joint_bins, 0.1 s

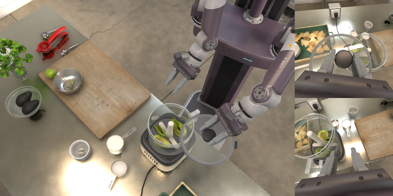R joints -22 8 23 127 68 -29 149, 450 -139 292, 63 -23 -75, -34 -94 0, 39. L joints -4 22 15 90 -124 -26 -79, 601 74 369, 54 -39 -74, -60 -80 -1, 45. Torso joints 908. Base. Camera 973 71 1189, -41 -26 -87, -52 85 -1

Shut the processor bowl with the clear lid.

128 128 128 128 128 128 128 106 118 132 129 126 131 133 130 94 128 128 128 128
